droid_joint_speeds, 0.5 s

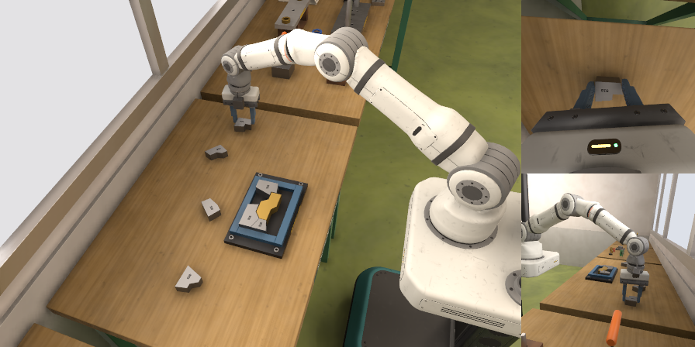R joints 21 61 57 0 62 -119, 723 -261 853, 0 0 -100, -99 -13 0, 50. Torso joints 484. Camera 286 664 1720, 26 -61 -75, -94 -32 -7

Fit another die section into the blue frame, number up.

[-0.09, -0.42, 0.60, 0.00, -0.18, 0.68, 0.63, 0.000]
